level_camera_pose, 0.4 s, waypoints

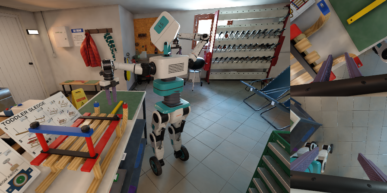R 343 235 1608, 0 100 0, 89 0 46, 128. L -248 399 841, 0 100 0, 55 0 83, 40. Base. Camera 602, -2 40 92, 100 4 0
R586559652500600500589500546128 L438600460500600500555500583040 B500500500

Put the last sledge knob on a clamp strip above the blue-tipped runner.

L427606493500600501554499584040
